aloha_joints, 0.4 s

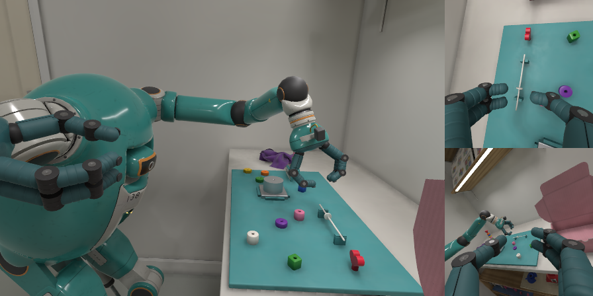R joints -28 36 86 143 -42 48 -102, 285 -377 284, 87 48 -7, 41 -81 -42, 39, tips 0 -29 145, 12 28 146, -12 28 146. L joints 106 35 -51 84 -112 86 -105, 617 -47 121, 34 -29 -90, -94 -18 -30, 32, tips 0 25 130, 12 -23 131, -12 -24 131. Torso joints 369. Base. Camera 441 -626 362, -11 96 -27, 99 12 2
[1.857, 0.603, -0.896, 1.470, -1.958, 1.501, -1.828, 0.25, 0.000, 0.025, 0.130, 0.012, -0.023, 0.131, -0.012, -0.024, 0.131, -0.483, 0.624, 1.499, 2.504, -0.732, 0.843, -1.774, 0.31, 0.000, -0.029, 0.145, 0.012, 0.028, 0.146, -0.012, 0.028, 0.146, 0.369, 0.000, 0.000, 0.000]

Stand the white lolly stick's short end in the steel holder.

[1.996, 0.394, -1.058, 1.137, -2.000, 1.598, -1.948, 0.25, 0.000, 0.024, 0.130, 0.012, -0.024, 0.130, -0.012, -0.024, 0.131, -0.482, 0.624, 1.500, 2.505, -0.731, 0.843, -1.774, 0.32, 0.000, -0.029, 0.145, 0.012, 0.028, 0.146, -0.012, 0.028, 0.146, 0.369, 0.000, 0.000, 0.000]
